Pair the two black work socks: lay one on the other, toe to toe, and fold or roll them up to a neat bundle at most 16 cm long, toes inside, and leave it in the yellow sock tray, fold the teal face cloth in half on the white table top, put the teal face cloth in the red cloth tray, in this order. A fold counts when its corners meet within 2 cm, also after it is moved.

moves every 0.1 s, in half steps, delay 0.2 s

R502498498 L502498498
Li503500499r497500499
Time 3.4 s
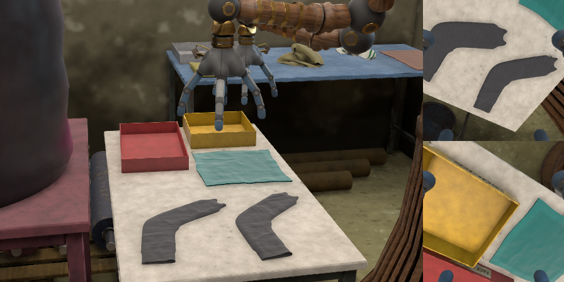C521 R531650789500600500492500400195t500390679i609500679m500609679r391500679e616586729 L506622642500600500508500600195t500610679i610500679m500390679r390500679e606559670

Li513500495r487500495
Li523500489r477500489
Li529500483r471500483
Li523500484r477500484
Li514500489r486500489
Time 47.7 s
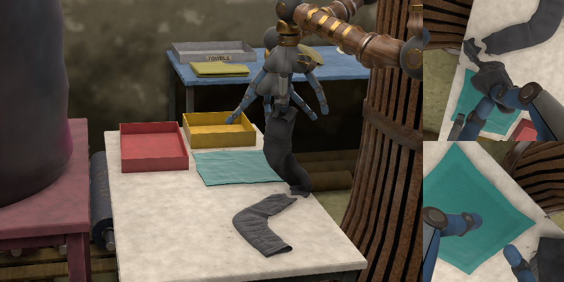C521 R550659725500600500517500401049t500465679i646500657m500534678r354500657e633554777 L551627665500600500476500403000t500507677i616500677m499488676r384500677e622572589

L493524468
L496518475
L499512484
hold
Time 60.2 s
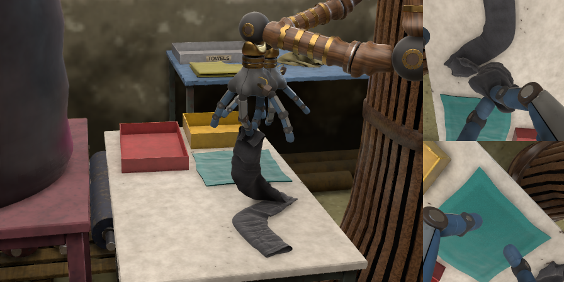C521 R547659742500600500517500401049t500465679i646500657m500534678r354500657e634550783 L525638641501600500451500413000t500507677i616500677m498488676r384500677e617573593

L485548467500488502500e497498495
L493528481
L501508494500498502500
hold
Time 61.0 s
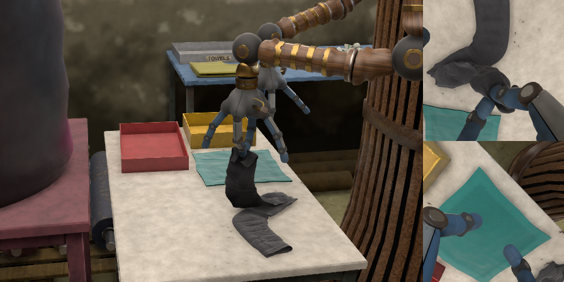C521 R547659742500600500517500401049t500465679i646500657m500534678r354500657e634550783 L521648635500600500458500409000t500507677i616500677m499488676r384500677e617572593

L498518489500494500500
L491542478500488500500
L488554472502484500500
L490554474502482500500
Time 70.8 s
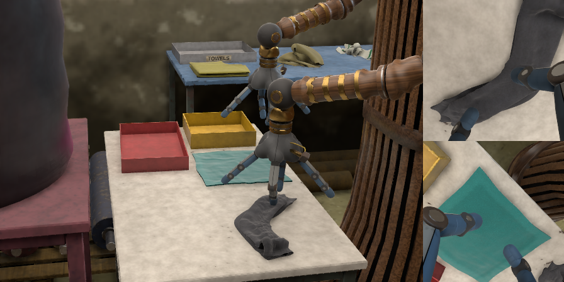C521 R547659742500600500517500401049t500465679i646500657m500534678r354500657e634550783 L545675630500600500466500406070t500545679i646500658m500455679r354500657e628568578

L522512576502534500500
L523512574500534500500m500499500
L520512576500534500500e472510524
L521512572500532500500
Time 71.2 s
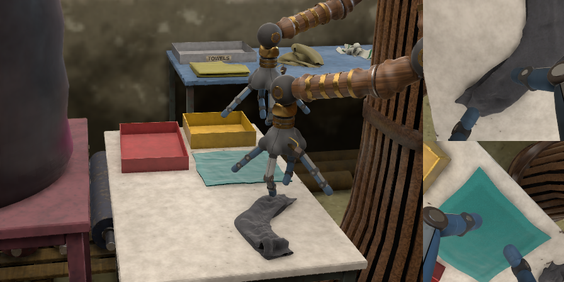C521 R547659742500600500517500401049t500465679i646500657m500534678r354500657e634550783 L550678647500600500443500418070t500545679i646500658m500456679r354500657e623570583

L518510566502530500500
L515508547502522500500
L509504530500512500500
L506502513500506500500
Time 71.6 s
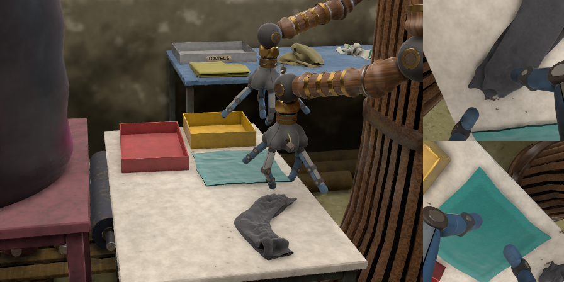C521 R547659743500600500517500401049t500465679i646500657m500534678r354500657e634550783 L553680662500600500425500433070t500545679i646500658m500455679r354500657e618572589

hold
hold
hold
hold
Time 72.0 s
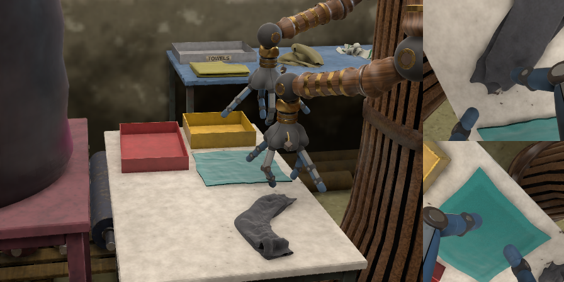C521 R547659742500600500517500401049t500465679i646500657m500534678r354500657e634550783 L554681663500600500424500435070t500545679i646500658m500455679r354500657e617572590

hold
L500500498
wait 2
L499508496500500502500
L497520495497500504500
L495534495495500505500
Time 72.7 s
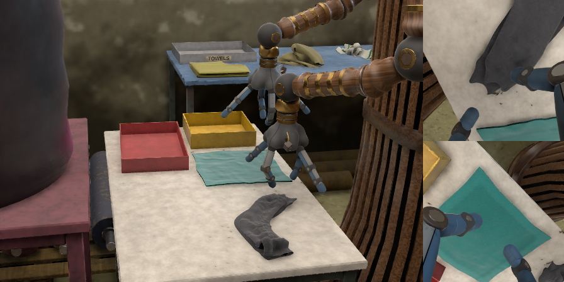C521 R547659742500600500517500401049t500465679i646500657m500534678r354500657e634550783 L553681663500600500424500435070t500545679i646500658m500455679r354500657e617572590

L493546495495500507500
L495546495495500507500
L496540497495500505500t500498500m500502500
L498528498t500495499i498500501m500508498r502500502
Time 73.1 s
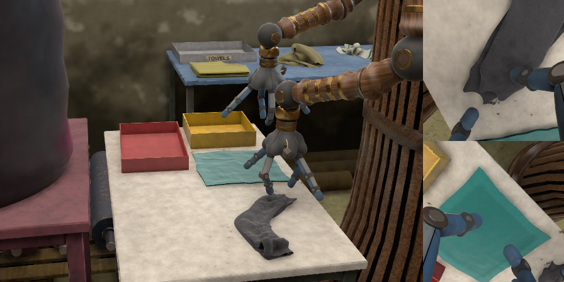C521 R547659742500600500517500401049t500465679i646500657m500534678r354500657e634550783 L552690662496600496424494435070t500545679i646500658m500455679r354500657e616573595

L499518496500500502500t500498500i500500499m500502500r501500500
L497508495t500499500i501500499m500502500
L497506491499500504500t500488496i498500502m500516495r502500502
L496506489497500504500t500476489i495500504m499532485r503500502
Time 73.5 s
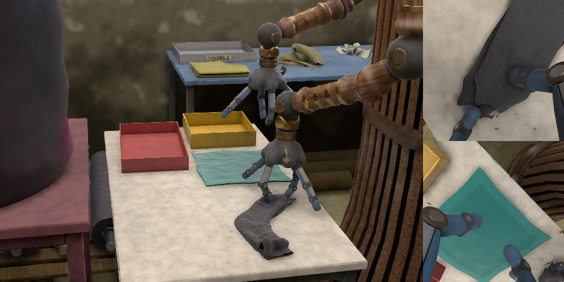C521 R547659743500600500517500401049t500465679i646500657m500534678r354500657e634550783 L551695662494600495424492435062t500542678i644500658m501460677r356500659e615573597

L496504489t500471485i492500506m500540478r505500504
L495498495498500502500t500478489i492500506m500530483r508500506
L495498495497500504500t500488495i492500506m500515493r508500506
L497500495t500493499i492500505m500507500r508500506
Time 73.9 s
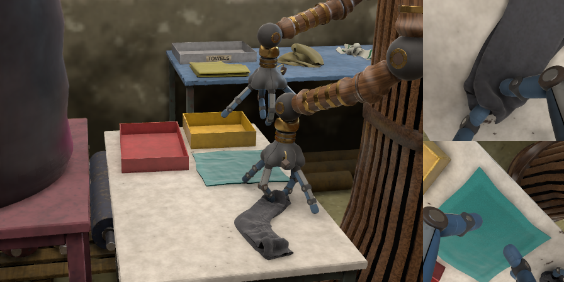C521 R547659742500600500517500401049t500465679i646500657m500534678r354500657e634550783 L550695660493600494425491435004t500516666i639500662m500492662r362500664e615573597

L499500494498500502500t500490497i492500505m500510497r508500505
L497498493497500504500t500486495i492500505m500512497r507500504
L497498493t500488497i492500505m500508500r508500505
L497500493497500504500t500491499i492500505m500504503r509500505
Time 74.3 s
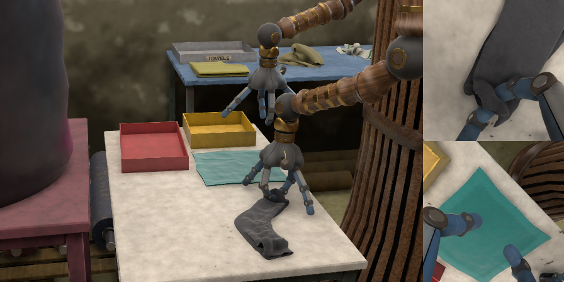C521 R547659743500600500517500401049t500465679i646500657m500534678r354500657e634550783 L548695659491599492425488435000t500515671i630500669m500496664r372500671e615573597

L497500495497500504500i493500504m500501503
L497500495497500504500t500494498i502500499m500497504r498500499
L497500495497500504500t500497500i514500491m500493507r487500492
L497500495497500504500t500503503i522500486m500489508r476500484
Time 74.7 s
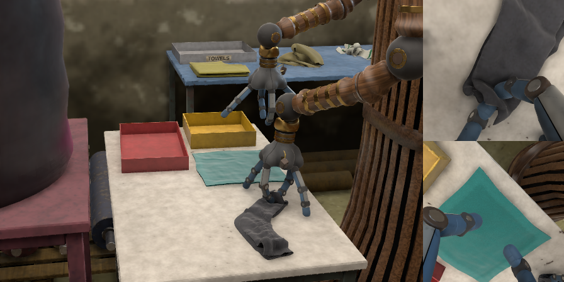C521 R547659742500600500517500401049t500465679i646500657m500534678r354500657e634550783 L547695658488599490425485436000t500514676i622500674m500494670r380500676e615573597

L499500496t500495501i520500486m499494504r479500484
L499500496t500483493i506500496m499512492r492500493
L499498494t500472483i497500503m499527479r501500501
L497488493502500498500t500472480i492500506m499532474r505500504
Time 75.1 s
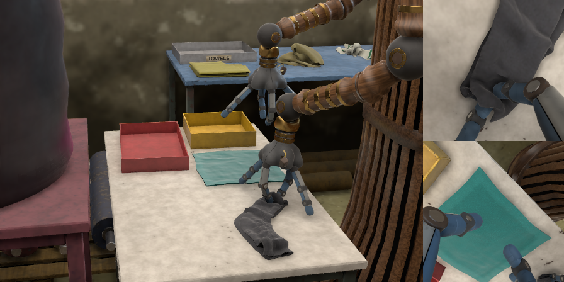C521 R547659743500600500517500401049t500465679i646500657m500534678r354500657e634550783 L546695658487598489425483436002t500511677i644500660m501490674r360500662e615573598

L495478493505500495500i493500505r504500503
L493470491505500493500i493500505m499533473r506500504
L493468491505500493500i492500505
L495476493505500495500i492500505r505500503
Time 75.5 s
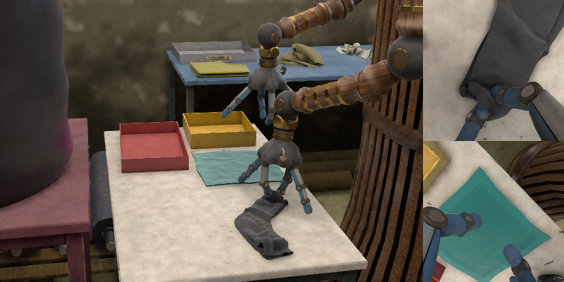C521 R547659742500600500517500401049t500465679i646500657m500534678r354500657e634550783 L545691657489599491425486435000t500507676i634500667m501489674r366500667e616573595

L499484496505500497500i493500504r506500504
Li493500504r506500504
L500498498i494500503r506500503
Li495500502r502500501
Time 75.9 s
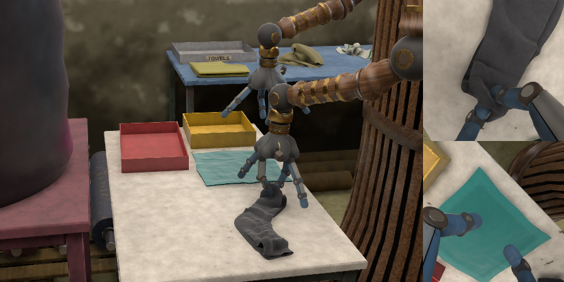C521 R547659742500600500517500401049t500465679i646500657m500534678r354500657e634550783 L544687656493600494424491435000t500507676i625500673m501489674r373500672e616573593

Li496500502r501500500
Li496500502r503500501
Li496500502
Lr504500502
Lr505500502
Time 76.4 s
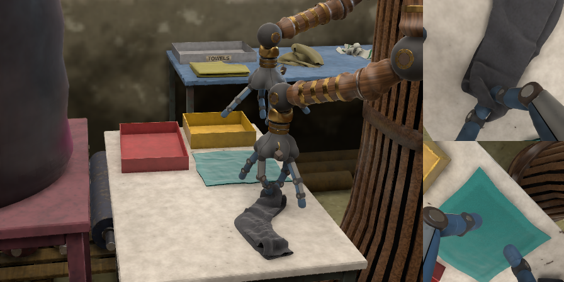C521 R547659742500600500517500401049t500465679i646500657m500534678r354500657e634550783 L544687656493600494424491435000t500507676i617500677m501489674r379500675e616573593

hold
hold
L495492493502494498500r502500501
L488482488503488496500
L475472478505480495500e497498495
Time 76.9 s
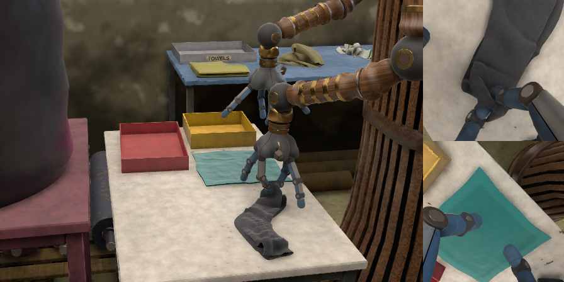C521 R547659742500600500517500401049t500465679i646500657m500534678r354500657e634550783 L544687656493600495425491435000t500507676i616500677m501489674r384500677e617573593

L466464470507474493500
L468462462507470493500
L473466455505466495500
L480474450502464498500
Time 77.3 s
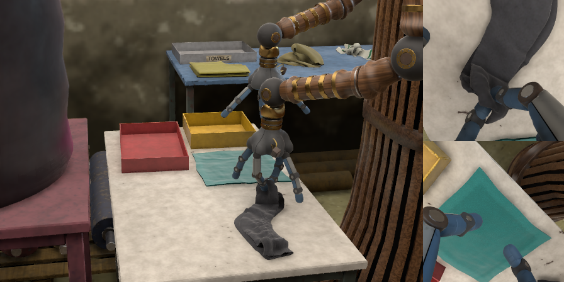C521 R547659742500600500517500401049t500465679i646500657m500534678r354500657e634550783 L538680651498600498437497423000t500507676i616500677m501489674r385500677e617572592

L484480447502464500500
L486482445500464500500
L489484444498464500500
L492490446496466501500
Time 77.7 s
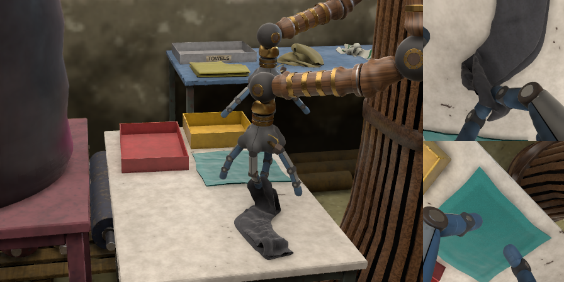C521 R547659742500600500517500401049t500465679i646500657m500534678r354500657e634550783 L533675640500600500460500408000t500507676i616500677m501489674r385500677e620572590

L499498445494466501500
L503506446490466500500
L507512446486468500500
L507516446484468499500
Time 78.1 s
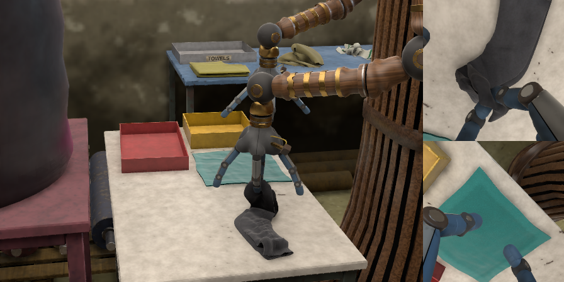C521 R547659742500600500517500401049t500465679i646500657m500534678r354500657e634550783 L532673628500600497486497401000t500507676i616500677m501489674r385500677e622572589

L507516446484468501500e498500500
L509518447484472501500
L511522447484478499500
L511528447480486497500
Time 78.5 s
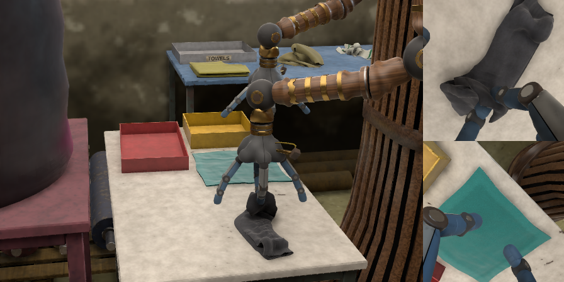C521 R547659742500600500517500401049t500465679i646500657m500534678r354500657e634550783 L533677615502599486511486402000t500507676i616500677m501489674r385500677e622572589

L510532449478494497500
L510534453478500497500
L511534457478502497500
L509530467480500497500
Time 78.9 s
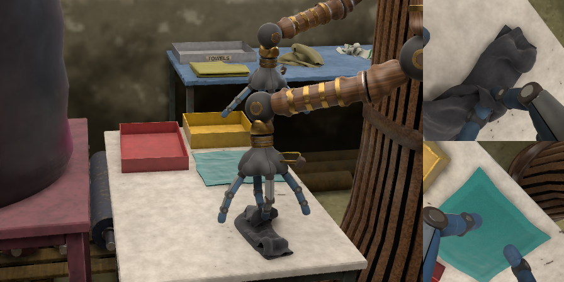C521 R547659742500600500517500401049t500465679i646500657m500534678r354500657e634550783 L535683603506596472519471406000t500507676i616500677m501489674r385500677e620572593

L508526475484500497500t500476482i499500500m499530476
L505518485488500498500t500481486m499525482
L503508492t500483488m499522484
L503500496t500489492i508500496m499516490r492500496
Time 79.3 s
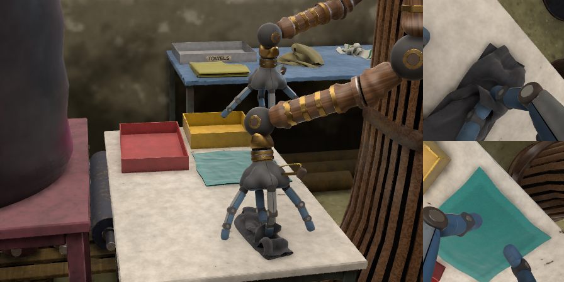C521 R547659742500600500517500401049t500465679i646500657m500534678r354500657e634550783 L537690596509591459518459411000t500507676i615500677m501489674r385500677e616573598

L502496498498502502500t500501499i520500489m499503499r481500489
L502496500t500514502i520500489m499489504r477500486
L502496500500500500500t500511503i521500486m499492505r480500487
L502494498t500515503i515500488m500485505r487500490
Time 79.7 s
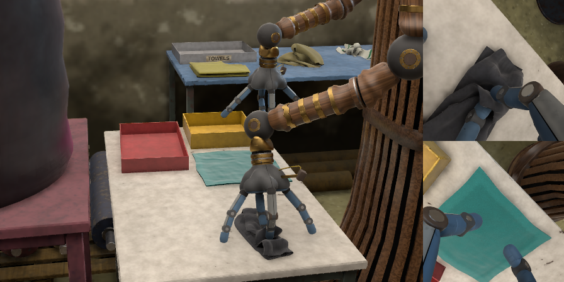C521 R547659742500600500517500401049t500465679i646500657m500534678r354500657e634550783 L537690595508590457518456412000t500509677i627500671m501489675r374500671e616573598

L502494500t500505501m500495502r491500493
L502490502502500500500t500507500m500492500
L501484506504500501500t500500499m500499500
L500474510508500501500t500506500m500494500
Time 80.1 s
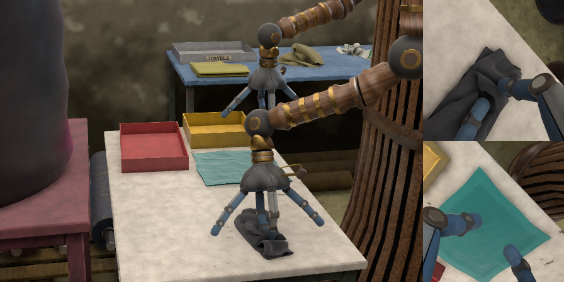C521 R547659742500600500517500401049t500465679i646500657m500534678r354500657e634550783 L536688596508590458518457412027t500524679i645500658m500477679r354500658e616573597

L498466514512500502500t500502500m500498500
L498462514516500503500t500507500m500492500
L501458508520500503500t500501500m500498500
L501456504525500506500t500506500m500493500e534488453
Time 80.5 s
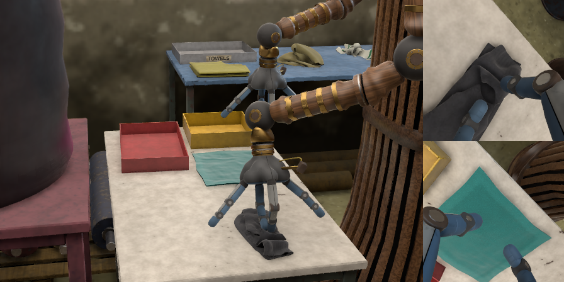C521 R547659742500600500517500401049t500465679i646500657m500534678r354500657e634550783 L536682599507594465518465408036t500528679i646500657m500472679r354500658e620572592

L502460500529500507500t500502500m500498500e536486451
L502468498524500504500t500507500m500494500
L501478496516500503500
L500490498m500496500
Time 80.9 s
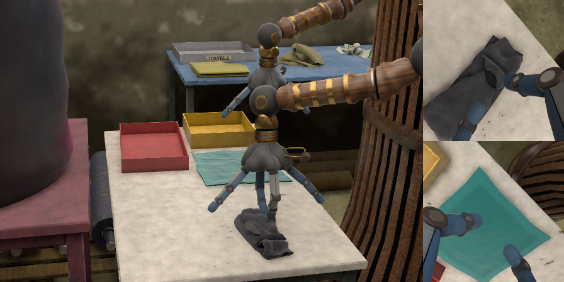C521 R547659742500600500517500401049t500465679i646500657m500534678r354500657e634550783 L536674600503598482519481404045t500533679i646500657m500468679r354500658e627570584

Lt500501500
hold
hold
L500502512504500501500
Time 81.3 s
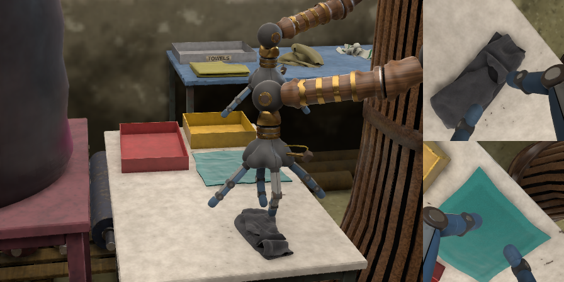C521 R547659742500600500517500401049t500465679i646500657m500534678r354500657e634550783 L536672600503599486519486403054t500537679i646500657m500463679r354500658e629569583

L497508530506500501500
L495514554508502501500
L494520574512506502500
L492524586514506504500
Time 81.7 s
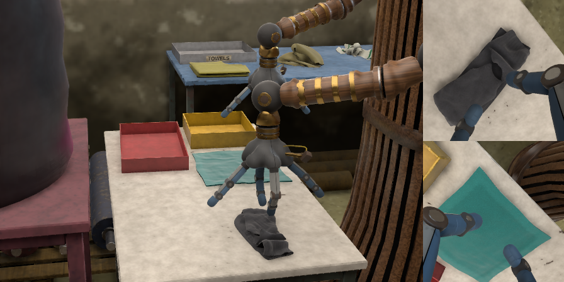C521 R547659742500600500517500401049t500465679i646500657m500534678r354500657e634550783 L535673605502599489519489402054t500537679i646500657m500463679r354500658e627570585

L490528586512504504500
L492534574
L492536560498502500500
L498540540488502498500
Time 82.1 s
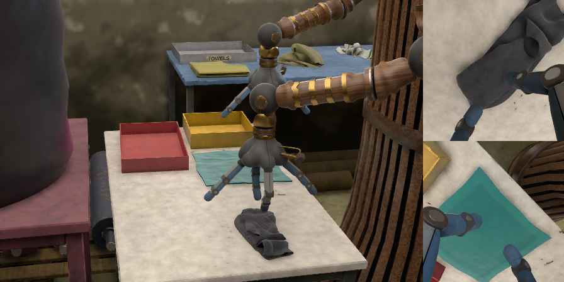C521 R547659742500600500517500401049t500465679i646500657m500534678r354500657e634550783 L533679624500600498516498401054t500537679i646500657m500463679r354500658e622572592

L498542522480500497500
L500538510480500497500
L501534504484500499500t500499500m500501500
L502526498490500500500
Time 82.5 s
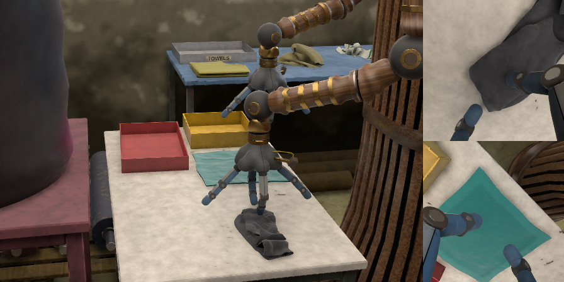C521 R547659742500600500517500401049t500465679i646500657m500534678r354500657e634550783 L531690632503599486515485402054t500537679i646500657m500463679r354500658e614574602

L503518496494500499500t500497500m500503500
L503510492496500499500t500497499i500500501m500505498
L506506489496500499500t500485493i497500503m499520491r503500503
L506506489494500499500t500475487i493500506m500534481r506500506
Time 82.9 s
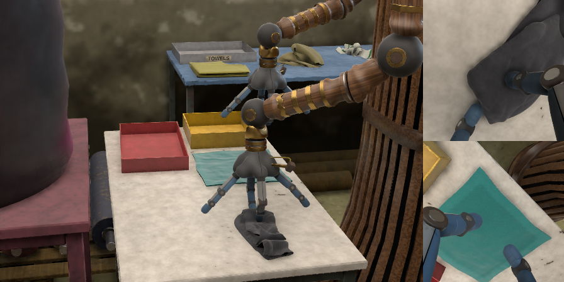C521 R547659743500600500517500401049t500465679i646500657m500534678r354500657e634550783 L531694632503598480515480403049t500535679i646500657m501467678r354500658e611574606

L503502492494500499500t500473484i493500506m500537476r508500507
L503498494492500499500t500482490i492500506m500525484r509500507
L503498492492500499500i492500506m500514493r509500507
L501498494492500501500i492500506r508500506
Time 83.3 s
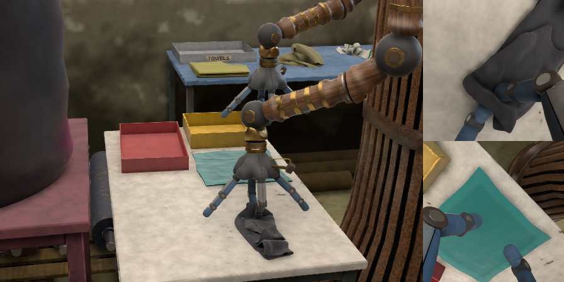C521 R547659742500600500517500401049t500465679i646500657m500534678r354500657e634550783 L532694630504597475515475404000t500513668i639500663m500494664r362500664e610574608

L503500494492500499500t500486493i492500505m500516490r507500505
L503500494494500499500t500481491i492500505m500519489r504500503
L503500494496500499500t500480491i492500505m500519489
Lt500481491i492500505m500518490
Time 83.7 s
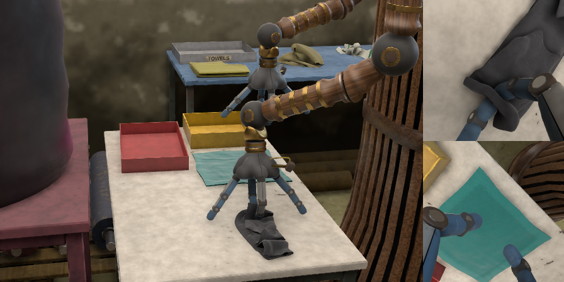C521 R547659743500600500517500401049t500465679i646500657m500534678r354500657e634550783 L532694629505595471514470406000t500515672i630500669m500496666r370500670e609574609

Lt500483492i491500505m500516492r501500501
Lt500486494m500512496
hold
L503498496t500483491i497500501m500517491r499500499
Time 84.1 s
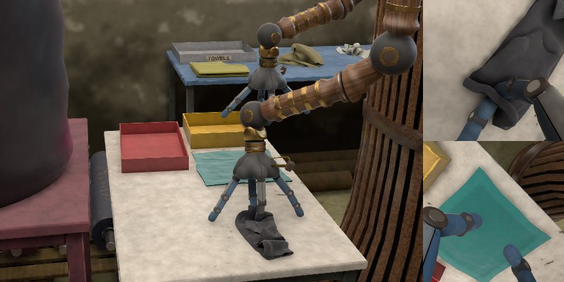C521 R547659742500600500517500401049t500465679i646500657m500534678r354500657e634550783 L532694628505595469514469406000t500514677i620500676m500495671r372500672e609574610

L503496494t500473482m500529478
L503494492504500501500t500471479m500531474r500500499
L503484492510500502500i499500500m500532473r503500502
L504474490514500502500r505500503
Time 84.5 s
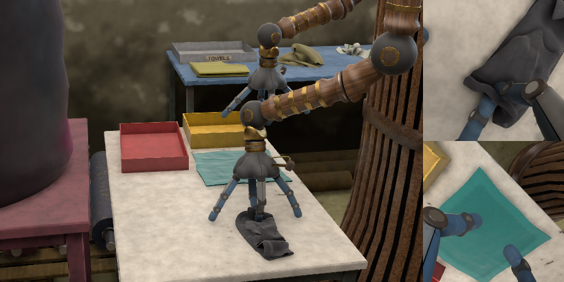C521 R547659743500600500517500401049t500465679i646500657m500534678r354500657e634550783 L532694628505595470514470406000t500513678i616500677m500494674r372500671e610574608

L504470488514500502500m500533472r506500504
L504470488516500503500r503500501
L502476490512500502500r501500500e520498463
L501484492508500501500r501500500e510498475
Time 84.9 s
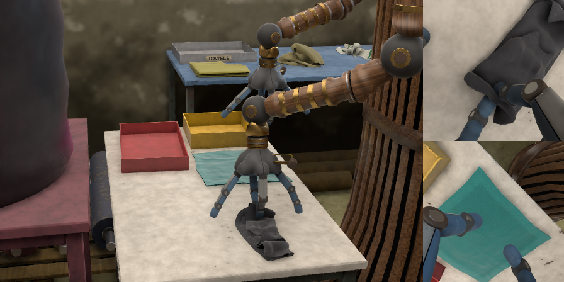C521 R547659742500600500517500401049t500465679i646500657m500534678r354500657e634550783 L533688626503598479514479403000t500513678i616500677m500494674r376500674e616573600

L500492498r504500502
L502498498
Lr504500502
hold
